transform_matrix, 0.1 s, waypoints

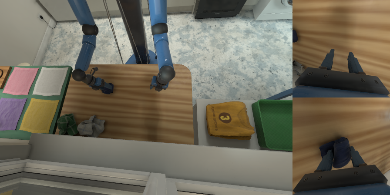R 470 -143 173, -1 42 -91, -3 91 42, 54. L 488 215 239, -5 -31 -95, 13 94 -31, 44. Base. Camera 812 276 1028, -31 -14 -94, -8 99 -12
right matrix: -0.999 -0.033 -0.014 0.470 -0.036 0.906 0.421 -0.143 -0.001 0.421 -0.907 0.173; gripper: 0.054
left matrix: -0.991 0.127 -0.045 0.488 0.135 0.941 -0.311 0.215 0.003 -0.314 -0.949 0.239; gripper: 0.044
base: 0.000 0.000 0.000

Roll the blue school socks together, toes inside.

right matrix: -0.999 -0.033 -0.013 0.470 -0.035 0.910 0.412 -0.148 -0.001 0.413 -0.911 0.174; gripper: 0.057
left matrix: -0.991 0.127 -0.045 0.487 0.135 0.941 -0.311 0.215 0.003 -0.314 -0.949 0.239
